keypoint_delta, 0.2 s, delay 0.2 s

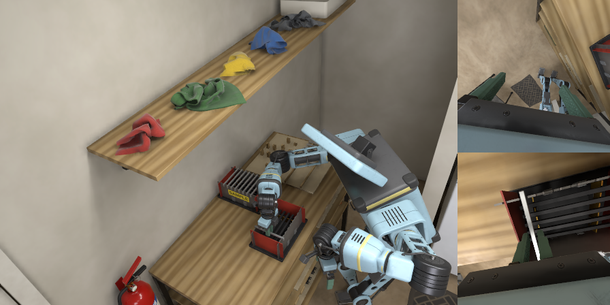R 14 1335 1058, -1 100 -1, 56 1 83, 17. L 198 1190 734, 0 100 0, -11 0 99, 110. Base. Camera 2275, -8 62 78, 99 14 0

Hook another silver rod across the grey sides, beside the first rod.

R503466508497499496502500503 L500500500 B500500500
